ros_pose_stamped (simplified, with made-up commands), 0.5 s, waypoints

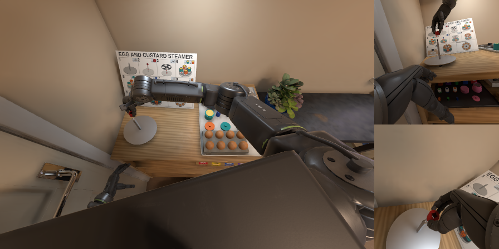R 502 145 163, -15 23 -96, 86 52 -1, 21, tips 13 23 104, 20 55 105, 5 56 105, -8 36 47, -18 35 43. L 265 218 8, 27 -57 -78, -96 -9 -27, 81, tips 13 10 103, 18 -89 104, 3 -90 105, -11 -90 102, -24 -88 86. Base. Head -15 60. Camera 117 -15 631, 48 -13 -87, -26 -97 0
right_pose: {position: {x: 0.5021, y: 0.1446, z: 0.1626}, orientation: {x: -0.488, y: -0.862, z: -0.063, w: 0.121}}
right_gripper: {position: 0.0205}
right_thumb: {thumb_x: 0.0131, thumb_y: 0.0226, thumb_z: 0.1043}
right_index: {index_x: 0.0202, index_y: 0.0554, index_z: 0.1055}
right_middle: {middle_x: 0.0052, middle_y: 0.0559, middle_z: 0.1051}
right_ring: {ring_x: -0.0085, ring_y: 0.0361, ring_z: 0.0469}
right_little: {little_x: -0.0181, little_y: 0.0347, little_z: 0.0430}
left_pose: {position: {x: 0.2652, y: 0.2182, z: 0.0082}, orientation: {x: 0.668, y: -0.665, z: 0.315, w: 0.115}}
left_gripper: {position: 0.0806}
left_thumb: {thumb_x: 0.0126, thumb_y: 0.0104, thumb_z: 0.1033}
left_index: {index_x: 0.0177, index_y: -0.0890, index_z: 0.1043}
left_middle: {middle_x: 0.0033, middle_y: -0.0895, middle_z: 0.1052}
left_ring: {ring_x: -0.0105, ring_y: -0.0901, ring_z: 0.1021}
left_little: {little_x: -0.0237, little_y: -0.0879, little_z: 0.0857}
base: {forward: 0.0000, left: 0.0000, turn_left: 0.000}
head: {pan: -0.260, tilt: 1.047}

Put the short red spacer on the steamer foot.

right_pose: {position: {x: 0.5058, y: 0.1503, z: 0.1560}, orientation: {x: -0.487, y: -0.863, z: -0.064, w: 0.119}}
right_gripper: {position: 0.0057}
right_thumb: {thumb_x: 0.0141, thumb_y: 0.0305, thumb_z: 0.1028}
right_index: {index_x: 0.0192, index_y: 0.0514, index_z: 0.1045}
right_middle: {middle_x: 0.0052, middle_y: 0.0514, middle_z: 0.1041}
right_ring: {ring_x: -0.0089, ring_y: 0.0355, ring_z: 0.0473}
right_little: {little_x: -0.0175, little_y: 0.0339, little_z: 0.0439}
left_pose: {position: {x: 0.2653, y: 0.2179, z: 0.0084}, orientation: {x: 0.668, y: -0.665, z: 0.315, w: 0.115}}
base: {forward: -0.0002, left: 0.0001, turn_left: 0.000}
